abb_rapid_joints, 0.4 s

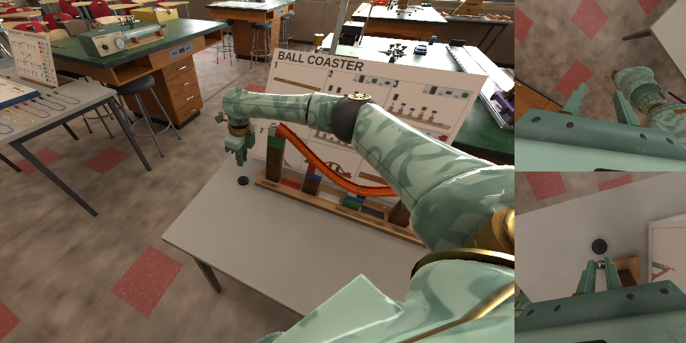R joints 89 30 -90 65 113 -98 30, 610 -236 870, 1 0 -100, 57 -82 1, 17. L joints 114 65 -87 110 150 -131 68, 440 331 1079, 0 0 -100, -43 -90 0, 50. Torso joints 292. Base. Head -29 46. Camera 155 -39 1328, 60 -34 -72, -49 -87 0
T_ROB_R: MoveAbsJ [89.1,30.4,-89.8,65.1,113.4,-97.8,29.9], vmax, fine, tool0;
T_ROB_R: g_MoveTo 17.2;
T_ROB_L: MoveAbsJ [114.3,65.4,-86.7,110.2,149.6,-130.6,68.4], vmax, fine, tool0;
T_ROB_L: g_MoveTo 50.5;
Set_torso [292.0];
Set_base [0.0,0.0,0.0];
Set_head [-29.4,46.2];

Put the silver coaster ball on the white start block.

T_ROB_R: MoveAbsJ [99.1,33.4,-89.1,69.3,125.2,-110.8,36.8], vmax, fine, tool0;
T_ROB_R: g_MoveTo 7.2;
